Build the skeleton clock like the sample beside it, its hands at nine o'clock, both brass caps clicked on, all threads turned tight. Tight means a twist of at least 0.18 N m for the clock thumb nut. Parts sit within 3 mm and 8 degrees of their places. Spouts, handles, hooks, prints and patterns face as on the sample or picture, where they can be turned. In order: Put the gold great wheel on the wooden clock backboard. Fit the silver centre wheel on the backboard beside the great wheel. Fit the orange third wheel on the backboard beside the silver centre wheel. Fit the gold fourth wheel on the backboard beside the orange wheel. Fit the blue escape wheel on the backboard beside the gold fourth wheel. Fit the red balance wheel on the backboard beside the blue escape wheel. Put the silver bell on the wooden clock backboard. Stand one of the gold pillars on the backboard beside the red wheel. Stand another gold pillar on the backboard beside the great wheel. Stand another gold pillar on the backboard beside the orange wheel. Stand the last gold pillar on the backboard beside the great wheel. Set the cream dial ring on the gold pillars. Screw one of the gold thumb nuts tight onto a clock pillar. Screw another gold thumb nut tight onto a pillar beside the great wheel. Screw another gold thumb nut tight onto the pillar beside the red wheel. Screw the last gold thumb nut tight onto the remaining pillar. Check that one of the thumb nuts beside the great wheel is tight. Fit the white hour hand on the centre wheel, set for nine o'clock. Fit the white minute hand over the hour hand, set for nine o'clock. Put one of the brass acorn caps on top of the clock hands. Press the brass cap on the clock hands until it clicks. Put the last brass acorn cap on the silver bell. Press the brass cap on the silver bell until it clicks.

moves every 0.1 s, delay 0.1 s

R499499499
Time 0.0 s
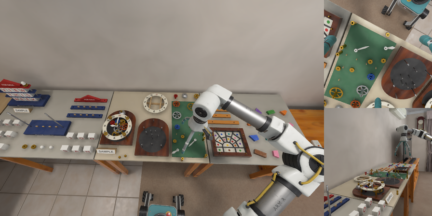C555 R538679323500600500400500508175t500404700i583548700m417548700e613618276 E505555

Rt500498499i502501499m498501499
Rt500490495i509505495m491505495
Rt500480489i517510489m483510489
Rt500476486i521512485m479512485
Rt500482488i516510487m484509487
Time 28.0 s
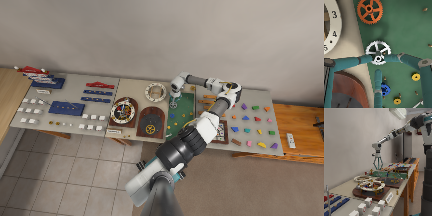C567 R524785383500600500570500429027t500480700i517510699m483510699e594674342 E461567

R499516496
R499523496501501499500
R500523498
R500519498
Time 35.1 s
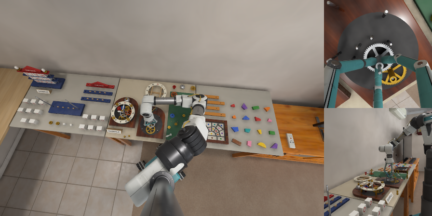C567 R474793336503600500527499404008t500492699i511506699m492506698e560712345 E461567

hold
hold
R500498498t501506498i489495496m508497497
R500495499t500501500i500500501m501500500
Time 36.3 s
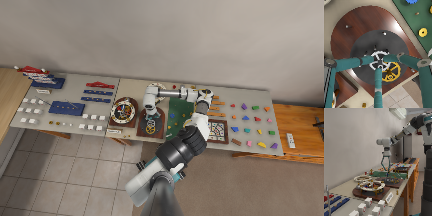C567 R483774349502600500526499404026t500481699i518510700m484510699e571698349 E461567

R538504551500500501500t500499501
R538506551
R538508551
R538508551
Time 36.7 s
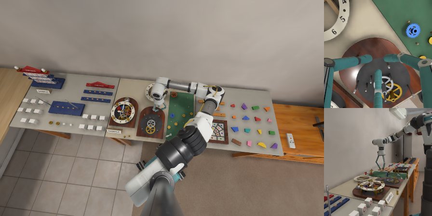C567 R496776367502600499526499404028t500480700i518510699m483510700e581689347 E461567

R538508551
R538508550501500501500
R538509550
R538509550
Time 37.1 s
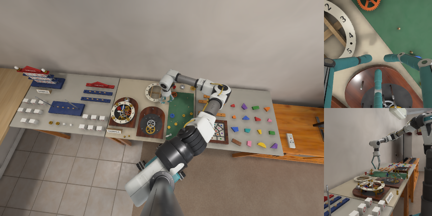C567 R508779384501600499526499404028t500480700i518510699m483510700e585685346 E461567

R537510550
R536512548
R530515539
R522516528
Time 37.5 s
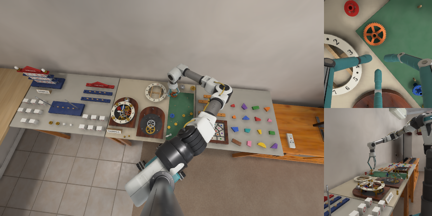C567 R521783402500600499526499404028t500480700i518510699m483510700e585684346 E461567

R512511515
R505504505501500500500
hold
hold
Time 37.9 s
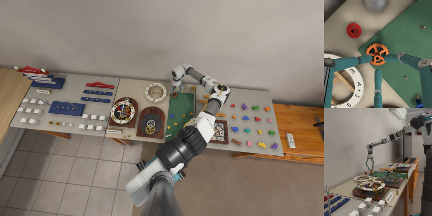C567 R527788410500600500526500404028t500480700i518510699m483510700e583686346 E461567

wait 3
R499498499
hold
hold
R499498498
hold
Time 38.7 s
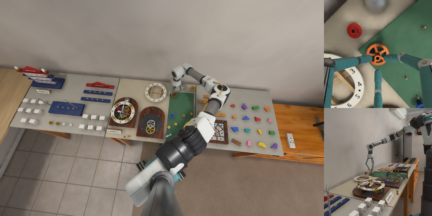C567 R527788410500600500526500404028t500480700i518510699m483510700e583686346 E461567

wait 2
R500507499
R500515499
R499522498
R500522499500500500500
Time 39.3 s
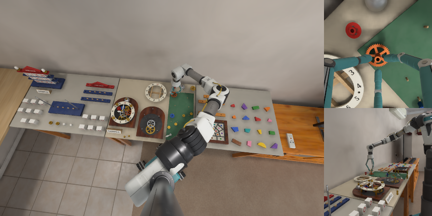C567 R527793410500600500526500404028t500480700i518510699m483510700e582689346 E461567

R500518498
R500513499
R500506498
R500502498
